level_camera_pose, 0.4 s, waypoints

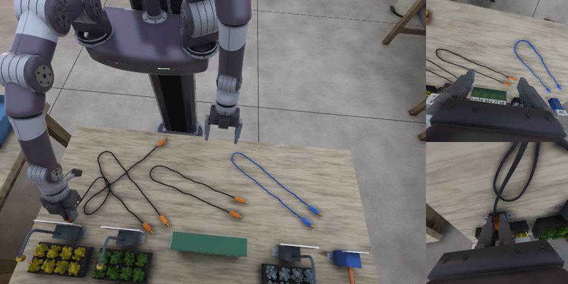R -464 833 123, -4 91 -40, 100 0 -9, 14. L 60 708 378, -4 94 -34, 99 0 -11, 94. Base. Camera 891, 4 89 45, 100 -4 0
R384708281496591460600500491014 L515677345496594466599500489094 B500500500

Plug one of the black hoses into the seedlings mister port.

R384708281496591460600500491034 B499500500
